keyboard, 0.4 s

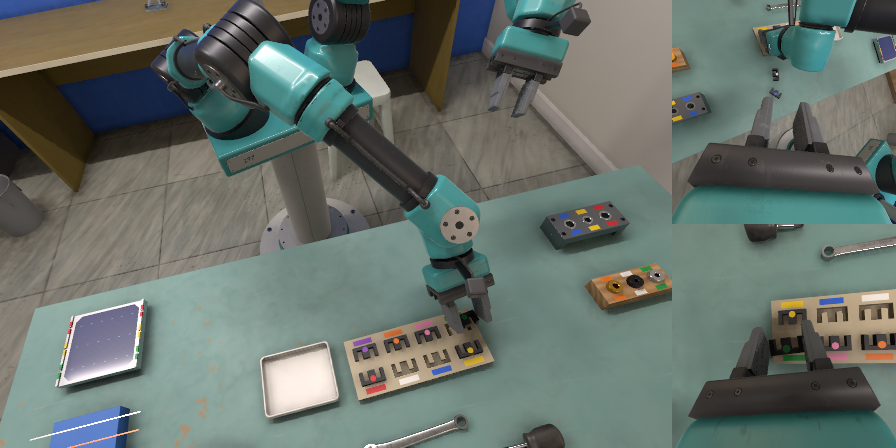R 169 601 232, 25 71 -66, -94 2 -33, 41. L 241 373 490, -34 67 -66, -94 -19 29, 28. Camera 663, -7 80 59, 100 9 0

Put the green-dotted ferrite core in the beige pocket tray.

R> a5 f8 s2 i2 e5 j2 x10
